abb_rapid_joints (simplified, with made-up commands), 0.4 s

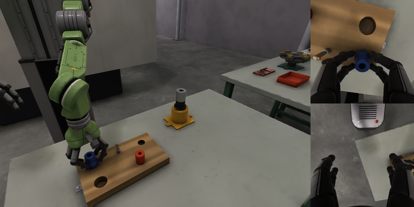R joints -21 -42 80 69 51 -137 -17, 381 -80 239, 0 0 -100, 0 100 0, 126, tips 18 -74 147, 18 74 147, -18 74 147, -18 -74 147. L joints -3 -5 60 18 25 -87 144, 503 175 59, -1 0 -100, 43 -90 0, 33, tips 19 24 146, 18 -25 146, -18 -25 146, -18 26 146. Torso joints 825. Base. Camera 932 268 497, -82 26 -51, 30 95 -1
T_ROB_R: MoveAbsJ [-21.4,-42.1,79.9,69.4,51.5,-136.7,-17.1], v10, fine, tool0;
T_ROB_R: g_MoveTo 126.1;
T_ROB_R: Set_thumb [18.4,-73.8,146.7];
T_ROB_R: Set_index [18.4,73.7,146.7];
T_ROB_R: Set_middle [-18.4,73.7,146.7];
T_ROB_R: Set_ring [-18.4,-73.7,146.7];
T_ROB_L: MoveAbsJ [-3.1,-5.4,60.5,17.5,25.3,-86.7,144.0], v10, fine, tool0;
T_ROB_L: g_MoveTo 33.2;
T_ROB_L: Set_thumb [18.6,24.1,146.4];
T_ROB_L: Set_index [18.4,-25.1,146.4];
T_ROB_L: Set_middle [-18.4,-25.1,146.4];
T_ROB_L: Set_ring [-18.4,25.7,146.3];
Set_torso [824.6];
Set_base [0.0,0.0,0.0];

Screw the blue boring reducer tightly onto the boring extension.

T_ROB_L: MoveAbsJ [-3.1,-3.7,57.5,17.0,24.4,-84.2,143.1], v30, fine, tool0;
T_ROB_L: g_MoveTo 24.0;
T_ROB_L: Set_thumb [18.6,23.1,146.5];
T_ROB_L: Set_index [18.4,-19.7,146.4];
T_ROB_L: Set_middle [-18.4,-18.7,146.4];
T_ROB_L: Set_ring [-18.4,19.5,146.2];
Set_base [0.2,-0.1,0.0];
